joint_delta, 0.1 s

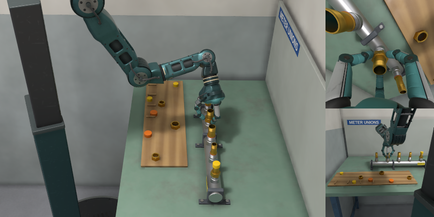R joints 7 22 80 -40 -95 -103, 499 -122 930, 0 0 -100, 0 100 0, 35, tips 0 -26 151, 22 13 152, -22 12 151. Torso joints 811. Base. Camera -158 -1288 1960, 29 75 -60, 93 -36 0

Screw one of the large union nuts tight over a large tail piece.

R517449578574638269502t500499500i500499500m499501500 B500500500
